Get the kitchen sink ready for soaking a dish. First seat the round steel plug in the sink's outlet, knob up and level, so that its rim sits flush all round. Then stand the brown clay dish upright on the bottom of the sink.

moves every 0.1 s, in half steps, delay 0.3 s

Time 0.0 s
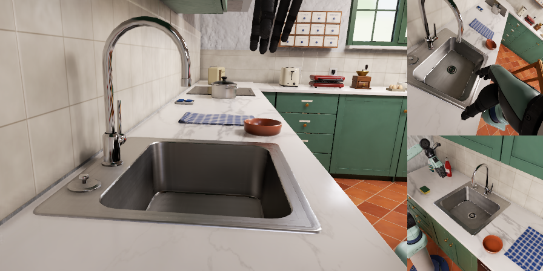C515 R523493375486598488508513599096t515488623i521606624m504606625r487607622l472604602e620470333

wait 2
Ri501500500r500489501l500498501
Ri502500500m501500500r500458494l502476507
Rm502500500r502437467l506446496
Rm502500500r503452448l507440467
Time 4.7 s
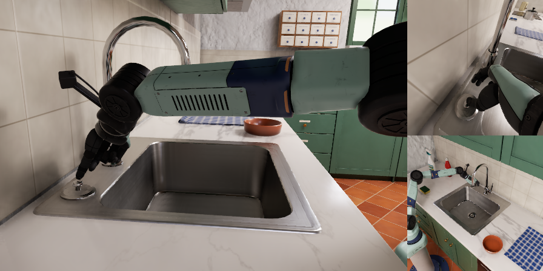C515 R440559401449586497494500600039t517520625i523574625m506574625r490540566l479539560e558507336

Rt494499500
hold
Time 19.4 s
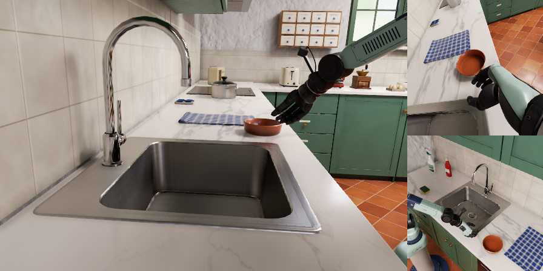C515 R562545499425565511539531587032t515523624i521571626m504570625r487571621l473573609e639460397

R535506619489540491500e472530583
R532506613491540492500e470534581
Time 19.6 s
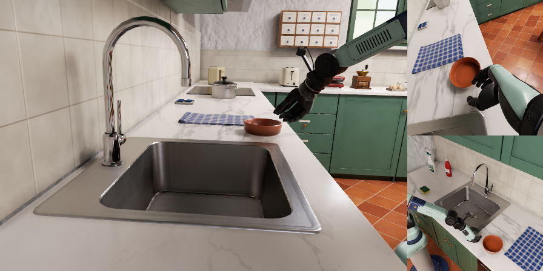C515 R568546513429568517551533579033t515523624i521571626m504570625r487571621l473573609e638462408

R525504593492534494500e473532568
R519504569495526493500e478526552
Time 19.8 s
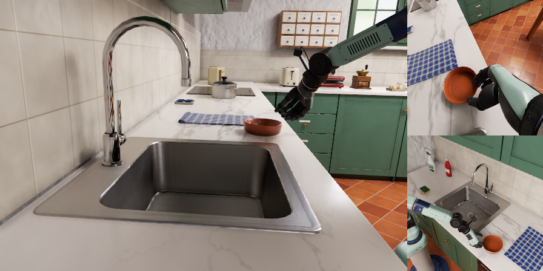C515 R571546522432570522559534573033t515523624i521571626m504570625r487571621l473573609e637463412

R510502539
hold
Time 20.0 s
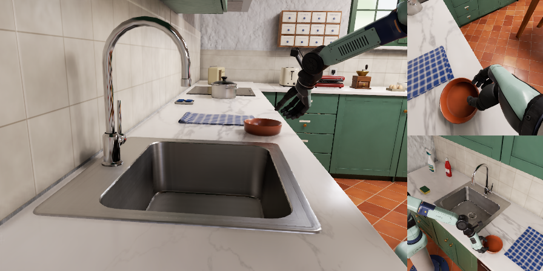C515 R575547534438573528570535562033t515523624i521571626m504570625r487571621l473573609e634468423

R500498503500502500500
hold
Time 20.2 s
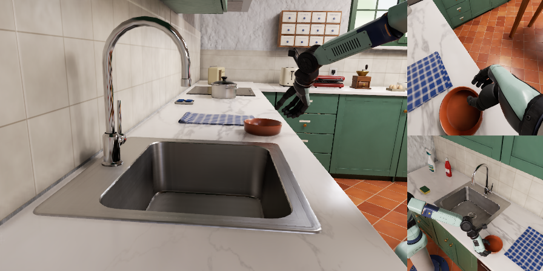C515 R576548538441574531573535558033t515523624i521571626m504570625r487571621l473573609e633469425

hold
R493512505
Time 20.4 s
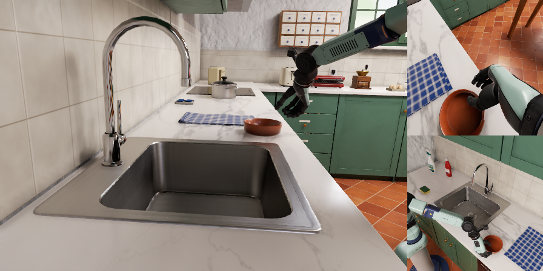C515 R576548539441575531574534557033t515523624i521571626m504570625r487571621l473573609e632470427

R487526507
R482544509
